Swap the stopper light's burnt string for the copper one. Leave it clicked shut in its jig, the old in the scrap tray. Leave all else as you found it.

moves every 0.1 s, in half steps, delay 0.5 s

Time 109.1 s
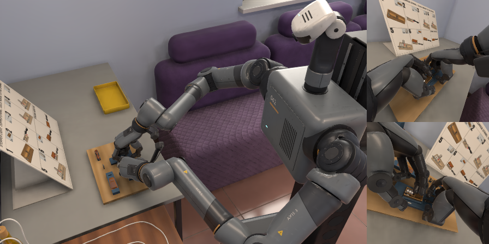C538 R445712464500600499402500479008t517530607i525564609m506544575r487540567e524674541 L454702453504565576599504491029t517476623i526430625m506430624r487460567e545685355

Rt500504500
Rt501501499i500496498
Rt501505497i499490496m500500497r500500498
Rt502509495i499486493r500500497
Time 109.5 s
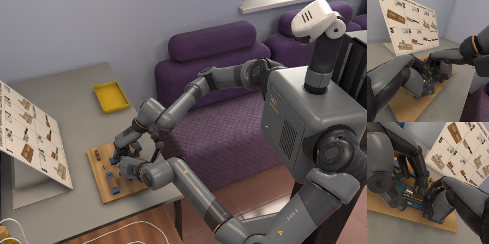C538 R444711464500600499402500479000t517534607i525557610m506544575r487540567e524674541 L454702453504565576599504491029t517476623i526430625m506430624r487460567e545685355

Rt502511494i499486492m500500497 Lm500501500
Rt502512494m500500497r500500497
R500500500m500500497r500500497
R500498500m500500497r500500497
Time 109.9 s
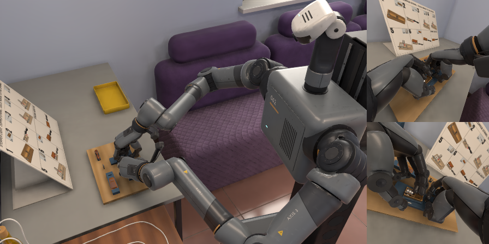C538 R445712464500600499402500479000t517536607i525557609m506544575r487540567e524674541 L454702453504565576599504491029t517476623i526430625m506430625r487460567e545685355

R500496500m500500497r500500497
R500494500
R500492500m500500497r500501497 L501514498m500501501
R500492500
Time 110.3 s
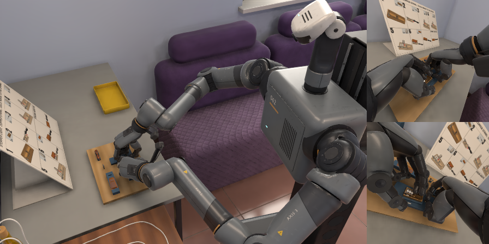C538 R444712464500600499402500479000t517537607i525556609m506544571r487540563e524674541 L454702453504565576599504491029t517476623i526430625m506431624r487460567e545685355

R500494500m500500497r500501498
R498494501
R498492501
R501492502m500501499r500501499
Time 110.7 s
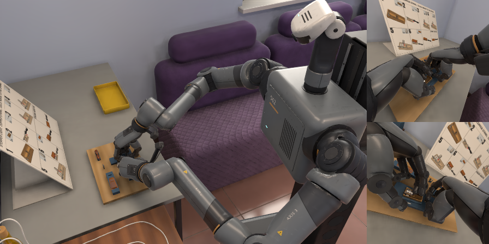C538 R445711464500600499402500479000t517537607i525556609m506544567r487540559e524674541 L454702453504565576599504491029t517476623i526430625m506431624r487460567e545685355

R502492501
R503492503
R503490503
R503490503
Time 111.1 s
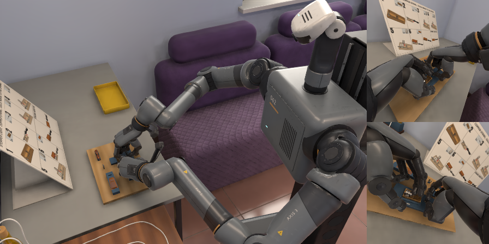C538 R445709464500600499402500479000t517537607i525556609m506544564r487541558e523673541 L454702453504565576599504491029t517476623i526430625m506431625r487460567e545685355

R503492503
R501494504
hold
hold
